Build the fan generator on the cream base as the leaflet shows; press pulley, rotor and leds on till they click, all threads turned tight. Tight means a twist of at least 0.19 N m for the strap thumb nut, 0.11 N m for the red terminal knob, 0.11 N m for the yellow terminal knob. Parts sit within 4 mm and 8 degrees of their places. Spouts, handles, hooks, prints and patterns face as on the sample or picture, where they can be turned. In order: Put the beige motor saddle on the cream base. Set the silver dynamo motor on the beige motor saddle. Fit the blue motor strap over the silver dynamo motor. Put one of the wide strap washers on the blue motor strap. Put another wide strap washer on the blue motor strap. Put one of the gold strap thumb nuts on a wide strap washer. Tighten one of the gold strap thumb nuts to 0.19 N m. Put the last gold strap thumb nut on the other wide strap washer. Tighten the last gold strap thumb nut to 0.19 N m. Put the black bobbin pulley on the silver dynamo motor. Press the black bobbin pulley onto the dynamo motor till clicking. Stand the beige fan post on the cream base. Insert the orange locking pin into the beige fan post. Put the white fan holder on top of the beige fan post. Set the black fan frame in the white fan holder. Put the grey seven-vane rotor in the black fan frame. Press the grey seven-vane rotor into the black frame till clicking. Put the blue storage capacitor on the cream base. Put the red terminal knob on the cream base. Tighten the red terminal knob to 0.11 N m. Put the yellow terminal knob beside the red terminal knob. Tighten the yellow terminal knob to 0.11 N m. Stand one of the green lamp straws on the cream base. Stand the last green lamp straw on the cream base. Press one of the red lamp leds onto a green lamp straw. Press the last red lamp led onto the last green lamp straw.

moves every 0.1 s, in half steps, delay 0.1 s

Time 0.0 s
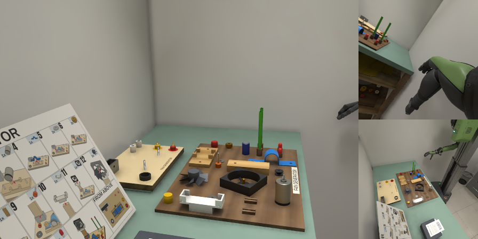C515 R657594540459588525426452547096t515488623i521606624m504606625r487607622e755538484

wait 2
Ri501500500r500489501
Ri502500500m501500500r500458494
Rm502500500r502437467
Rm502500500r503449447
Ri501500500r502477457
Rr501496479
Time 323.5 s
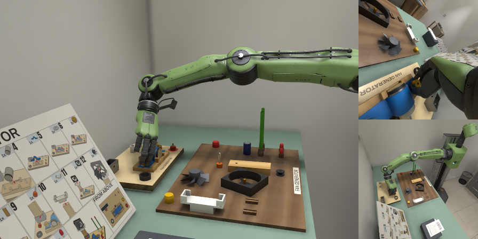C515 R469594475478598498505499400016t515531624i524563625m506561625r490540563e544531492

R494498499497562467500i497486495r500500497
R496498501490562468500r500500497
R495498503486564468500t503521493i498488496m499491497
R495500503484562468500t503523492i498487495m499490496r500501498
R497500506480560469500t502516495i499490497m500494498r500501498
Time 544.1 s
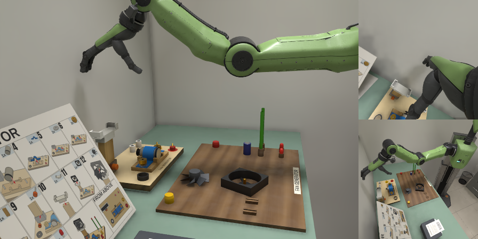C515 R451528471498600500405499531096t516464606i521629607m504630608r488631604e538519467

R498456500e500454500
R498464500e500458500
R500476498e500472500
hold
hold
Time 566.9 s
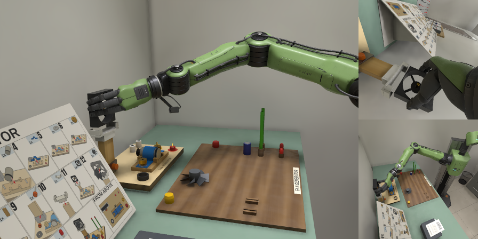C515 R444554472409528532466497406086t515495624i520596626m504596625r487596621e559520510

R500500500
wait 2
R500504500e500508500
R502516500e500518500
R500524498e500526500
R500520498t498538500i501474501e500520500
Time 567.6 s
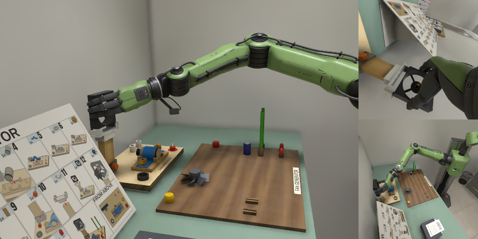C515 R444556472409528532466497406086t515495624i520596626m504597625r487596621e559523510

hold
hold
hold
hold
R498508502
R498516502e498510498
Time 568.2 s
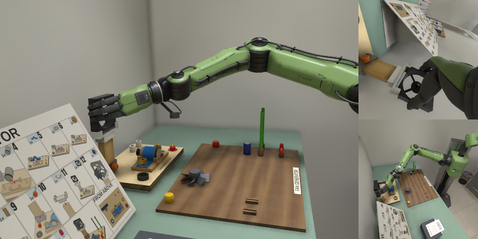C515 R444557471409528531466496406086t514496624i520597626m503597625r487597621e559524510

R498526502e498520498
R498526502e498518498
hold
hold
R498512502t504537500r500494501
R498514500503500496500
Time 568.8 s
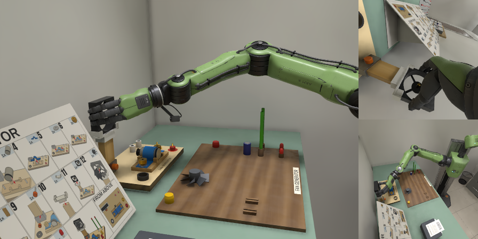C515 R444560471409528532466496406086t511495624i520596626m504597625r487598621e559527510

R498516500
R498518500t505538500i500474500
R498518500501500496500
Rt507538500
hold
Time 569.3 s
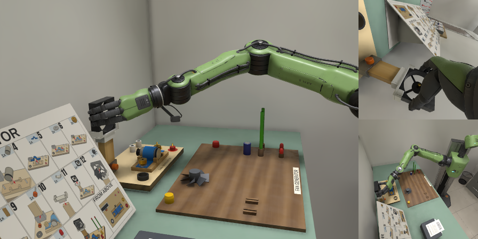C515 R444561471410528532466497406086t510495624i519596626m503597625r487598621e559526509

hold
R496512499500500498500t504519502i501487501m501494500r500497500
R496506499500500500500t499500500i500499500m500499500r500500501
Rt500499500i500502500m500502500r500502500
Rt500498500i500503500m500503500r500503500
Rt501498500i500503500m500504500r500504500
Rt502494499i500507499m500508500r500508500
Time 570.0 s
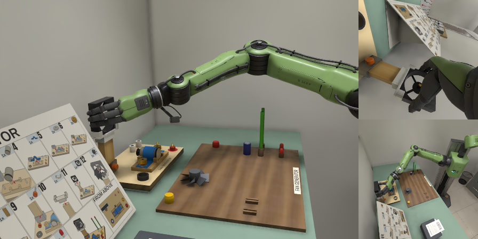C515 R444561471410528532466497406093t510492623i519600625m503600625r486600621e559526509

Rt504489496i501511496m501511497r501511497
Rt504492497
Rt503496498
Ri501502499
Rt501501500
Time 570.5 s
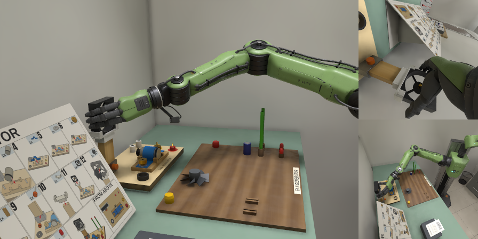C515 R444561471410529532466497406096t514482620i520611621m504611622r487612619e559526509

hold
hold
hold
R500498498
R500492498e500494500
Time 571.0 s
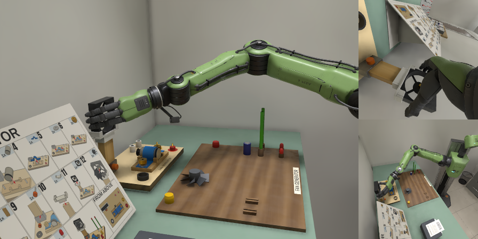C515 R444561471410528532466497406096t515483620i521611621m504611622r487612618e559526509

R500480500e500482500
R500466500e500468500
R502452500e500460500
R502446500e502454502
R502448500e500454502
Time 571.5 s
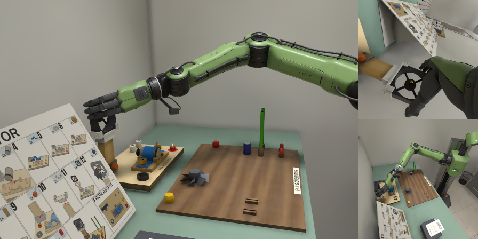C515 R444552471409528532466497406096t515483620i521611621m504611622r487612618e559518509

R502452500e500454500
R502452500e500454500
R502450500e500454500
R502450500e500454500
R502452500e500454500
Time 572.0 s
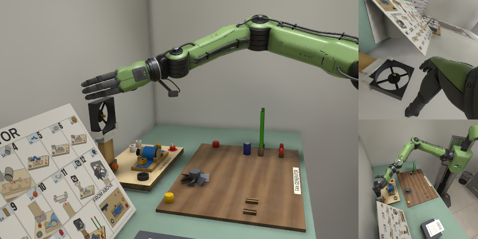C515 R444539471409528532466497406096t515483620i521611621m504611622r487612618e559505509

R502454500e500454500
R502452500e500454500
R502456500e500454500
R502466500e500460500
R502482500e500476500
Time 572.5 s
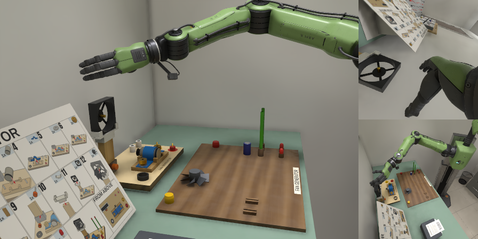C515 R444528471409528532466497406096t515483620i521611621m504611622r487612618e559493509

hold
hold
hold
hold
hold
hold
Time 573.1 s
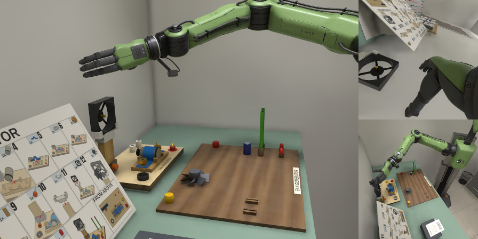C515 R444527471410528532466497406096t515483620i521611621m504611622r487612618e559492509

Rt500501501i501498501m501499501r500491502
Rt500502502i502497502m501498502r500464500
Rt500504502i502496502m502496502r501436477
Rt500504502i502496502m502496502r502440453
Rr505466453
Rr503491472
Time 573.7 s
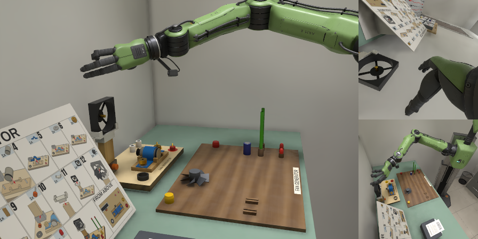C515 R444527471410528532466497406096t515487623i523607624m506607625r490543586e559492509

Rr500499491
Rr500500495
R503510492499496496500t500508501i500488501m500491500r499501496
R508528485498490488500t500512501i500484501m500488500
R514546476499484482500t500514501i500486500m500488500
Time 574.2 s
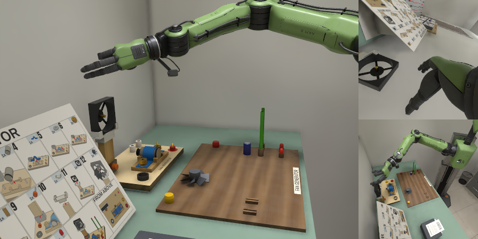C515 R444529470410530530468498405094t515491624i524598625m506602625r490540567e558492508

R520558471497480475500t500510501i500488500m500488500
R527564469496476469500i500488500m500488500
R532566472495476467500i500494500m500488500
R536564475497478467500t500502498i500495500m500495500
R540562477497480467500t500507499m500495500
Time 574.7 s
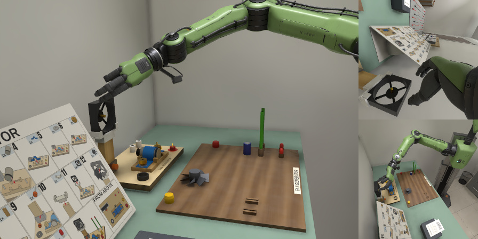C515 R451545462416552512486500401063t515504625i524581625m506583625r490540566e556493506

R543558480497480465500t500510499
R547554484497482465500t500502500i500498500
R550552487497482465500t500510500i499494500m500493499r500500498
R552550491499484465500t500502500i500499500m500499500r501500500
R553546493499484464500t501514499i500495500m500495499r500500499
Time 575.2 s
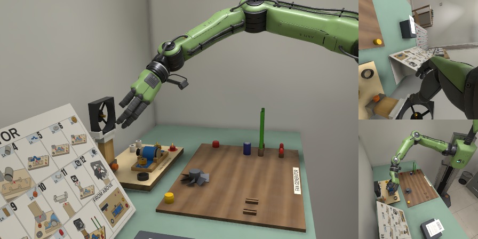C515 R463561457435576497503499400047t515514624i523576625m506577625r490541565e554494503

R557544496499484464500t500499500i500504500m500503500r500500501
R559540498499486464500i500503500
R561536500501486464500
R560530502501486464500
R562528505501488464500
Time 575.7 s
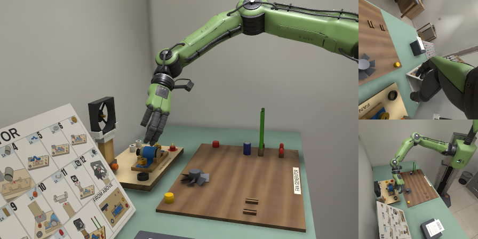C515 R479572456463592490516495401048t515515624i523578625m506579625r490540566e552495500

R561524509501490462500
R563522511503490462500
R563526513505490462500
R565534515507490465500
R559540514506492471500
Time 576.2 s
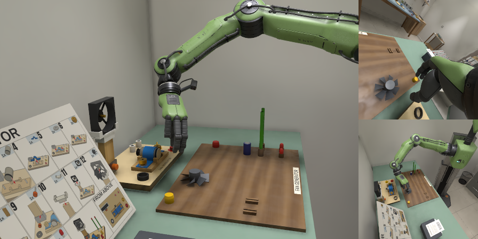C515 R496579459496599490522491403049t515515624i523578625m506579625r490540566e549498498

R547544511507496479500
R531536508506498489500
R514518504
hold
hold
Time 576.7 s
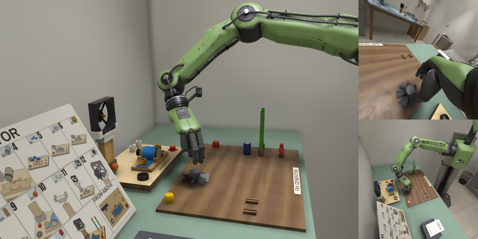C515 R506587461509599494524492403049t515515624i523578625m506579625r490540566e548500497

R500512500502502502500
R500524498503504505500
R500534498505504507500
R500534498505504509500
R500530498505504509500
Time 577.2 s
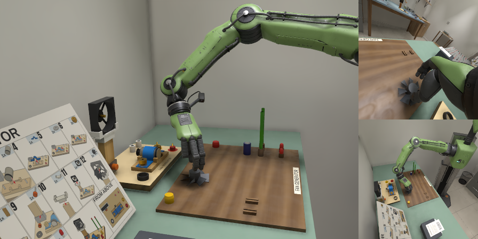C515 R506594461505600497522496403049t515515624i523578625m506579625r490540566e548501497

R500526500505502507500
R502520500505502505500
R502516500503502505500
R500508498
hold
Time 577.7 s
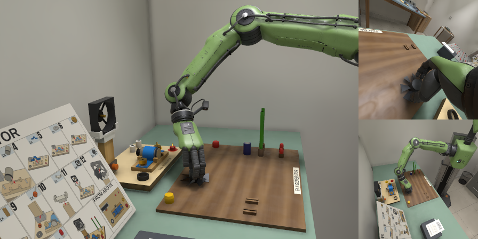C515 R505598461500600500520500402049t515515624i523578625m506579625r490540566e548502497

Rm500500501
R500500500t500505500i500496500m500497501
Rt500506500i500495500m500496501
Ri500495500m500495500
Rt500505500i500495500m500495500
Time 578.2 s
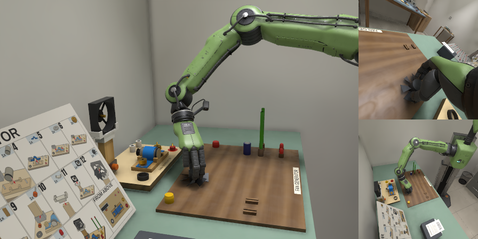C515 R505598461500600500520500402040t515519625i523574625m506575625r490540566e548502497

Rt500504500i500495500m500495500
Rt500504500i500495500m500495500
Rt500504500i500495500m500495500
Rt499500500i500495500m500495500
Ri500495500m500495500
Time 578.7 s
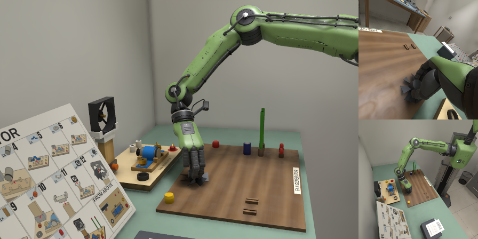C515 R505598461500600500520500402029t515523625i523567625m506568625r490540566e548502497

Ri500495500m500495500
Ri500495500m500495500
Ri500499500m500495500
Rt501507499i500498499m500499499
Rt501515497i499496498m500497498r500500498
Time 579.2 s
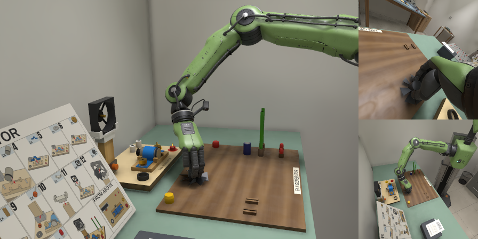C515 R505598461500600500520500402027t515520625i524562625m506563626r490540566e548502497

Rt502521495i499492498m499494497r500500497
Rt502520495i499491497m499491496
Ri498489497r500500497
Rt502519495m500490496r500500497
Ri498490497
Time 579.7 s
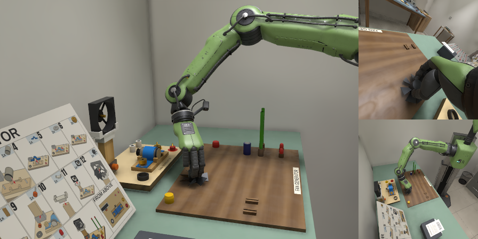C515 R505598461500600500520500402024t515524624i523562625m506564625r490541561e548502497

Rt501517496i499491497m500492497r500501497
hold
R500498500500498500500r500501497
R500492500500490500500t502517496r500501497
R498482498500480502500
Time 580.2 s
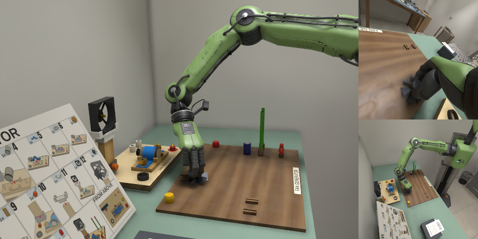C515 R505597461500600500525500403024t514524624i524562625m506564625r490542557e548502496

R484478496499478510500
R468476496497482518500
R452476497498490528500
R440478498497498536500
R437478499495502538500
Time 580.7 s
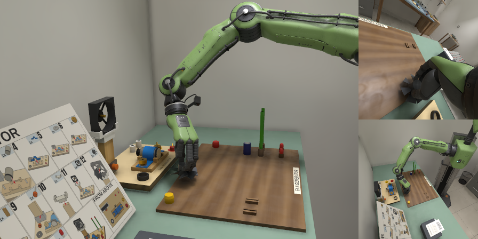C515 R494592460479598497534505406024t514524624i524562625m506564625r490542556e548499495

R439474500494504540500
R439472502494504540500
R441470502496502540500
R445472500499502538500
R449474501501502538500
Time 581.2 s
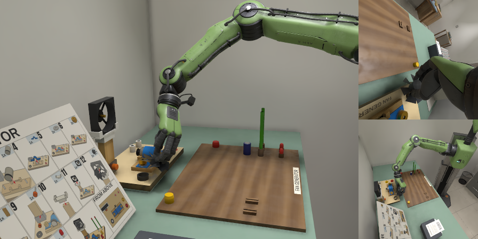C515 R479585461450586495530512405024t514524624i524562625m506564625r490542556e551498500

R454478500503502539500
R460482500505502539500
R466486499509504538500
R470488500511506538500
R474490500513506536500
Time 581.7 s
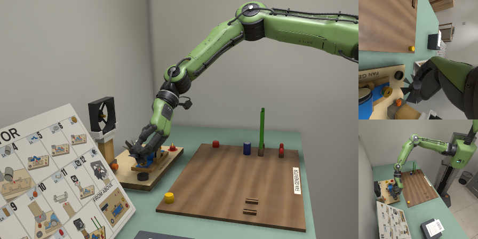C515 R467579461423564502520526406024t514524624i524562625m506564625r490542556e553499504

R480488501515506534500
R484484500517508535500
R488482502517508535500
R489476505520510533500
R489470507522510531500
